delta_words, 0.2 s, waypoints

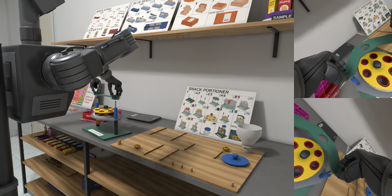R -174 185 1182, 9 99 -11, 75 0 66, 12, tips 13 26 104, 20 50 105, 5 51 105, -9 36 47, -18 35 43. L -314 187 1340, 14 98 -16, -75 0 -66, 12, tips 13 -26 104, 20 -52 105, 5 -50 105, -8 -36 47, -18 -35 43. Base. Camera 420, 0 16 99, 100 -1 0

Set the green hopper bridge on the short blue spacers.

R right 1 down 1 near 2 tipaway 0 close 12t500512496i499493498m500492496r500500500l500500500 L right 1 up 1 near 1 tipaway 0 close 12t502487496i499508497m500506497r500501500l500500500 B500500500
